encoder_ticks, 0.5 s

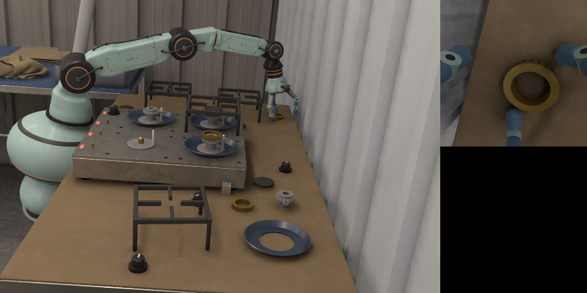R joints -17 57 32 -10 67 -151, 706 189 22, 26 -4 -97, -95 16 -26, 88, tips 0 -52 146, 45 26 147, -45 26 147. Torso joints 181. Base. Camera 450 -1790 659, 1 93 -37, 100 2 7
1854,2700,2408,1929,2813,326,88,0,-52,146,45,26,147,-45,26,147,181,0,0,2048

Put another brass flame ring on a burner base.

1854,2702,2410,1929,2810,326,63,0,-38,146,35,20,147,-35,20,147,181,0,0,2048
